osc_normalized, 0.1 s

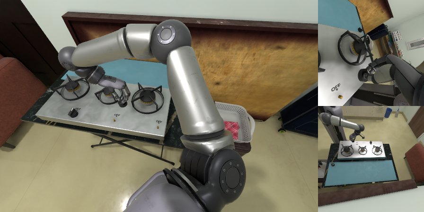R 446 -134 894, -20 11 -97, -50 -87 0, 7, tips 13 31 105, 18 52 105, 3 50 105, -11 47 102. Base. Head -40 55. Camera 106 -48 1292, 44 -37 -82, -64 -77 0

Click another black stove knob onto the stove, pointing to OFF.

[-0.008, 0.078, -0.035, 0.009, -0.008, -0.104, 1.00, 0.000, 0.000, 0.000, 0.000, 0.000, 0.000, 0.000, 0.000, 0.000, 0.000, 0.000, 0.000, 0.000, 0.000, 0.000, 0.000, 0.000]
